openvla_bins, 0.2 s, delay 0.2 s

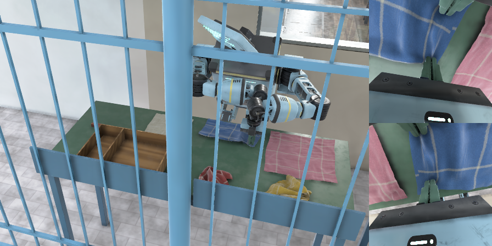R 360 35 1960, 0 84 54, -95 -16 25, 2. L 322 92 1878, 1 78 63, 95 18 -25, 2. Base. Camera 1170, 0 -82 -58

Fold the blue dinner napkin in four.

129 127 127 129 128 128 18 128 128 128 128 128 128 7 128 128 128
